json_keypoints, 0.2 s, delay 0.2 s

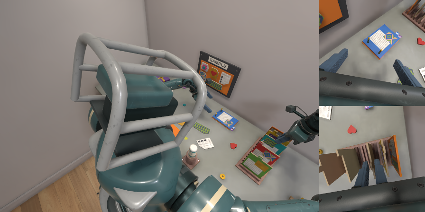R 559 -271 146, -6 26 -96, 100 -1 -7, 15. L 578 98 84, 39 -58 -71, -83 -56 0, 110. Base. Camera -54 -208 774, 42 53 -73, 75 -66 -4
{"right": {"points": [567.0, -302.7, 261.7, 542.1, -271.0, 147.3, 576.7, -271.5, 144.9]}, "left": {"points": [530.9, 168.0, 169.3, 524.1, 62.0, 83.6, 631.8, 134.8, 83.6]}, "base": [0.0, 0.0, 0.000]}

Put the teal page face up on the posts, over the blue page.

{"right": {"points": [565.5, -302.7, 244.4, 540.7, -271.0, 130.0, 575.3, -271.5, 127.6]}, "left": {"points": [530.9, 167.7, 169.3, 524.0, 61.7, 83.6, 631.7, 134.5, 83.6]}}
